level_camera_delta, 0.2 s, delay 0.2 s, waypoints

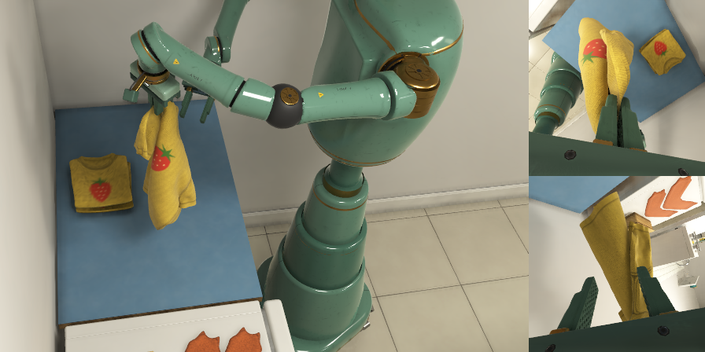R -75 1236 1352, -26 45 -85, 95 -3 -31, 48. L -145 1025 1139, -1 98 20, -74 -14 66, 3. Base. Camera 1620, 7 73 68, 100 -10 0

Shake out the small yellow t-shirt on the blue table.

R547500531520488497507 L490505491500500500497 B500500500
